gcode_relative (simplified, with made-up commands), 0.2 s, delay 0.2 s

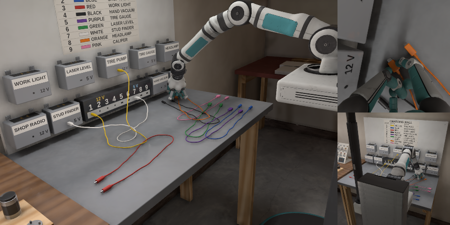R 823 -41 15, 36 -31 -88, -65 59 -48, 38, tips 0 28 99, 17 -3 148, 16 22 108, -16 21 107, -12 -2 145. Base. Camera -164 1193 526, 60 -71 -36, -77 -63 -5

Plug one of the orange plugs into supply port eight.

G91 G1 X-0.7 Y0.1 Z17.5 A-0.8 B-0.6 C0.0 S38.3
